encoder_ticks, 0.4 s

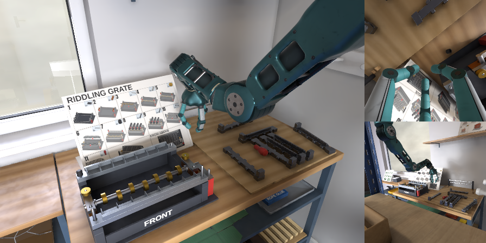R joints -24 32 69 -38 -87 -110, 565 139 130, 1 0 -100, -65 76 -1, 30, tips 0 -24 152, 20 12 152, -20 12 153. Torso joints 780. Base. Camera -205 324 562, 87 -15 -46, -18 -98 -1
1778,2415,2832,1615,1055,799,30,0,-24,152,20,12,152,-20,12,153,780,0,0,2048

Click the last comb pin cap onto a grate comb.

1783,2328,2964,1733,1188,576,30,0,-23,152,20,12,152,-20,12,152,780,0,0,2048
